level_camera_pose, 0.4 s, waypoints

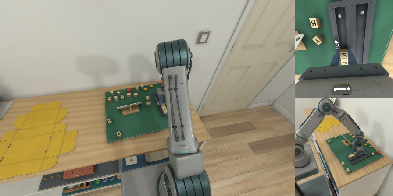R 108 665 590, -11 99 -4, 95 12 28, 25. Base. Camera 719, 0 72 69, 100 0 0
R527666397489599496595512528025 B500500500

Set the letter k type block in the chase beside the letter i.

R527668397494600496596506528015
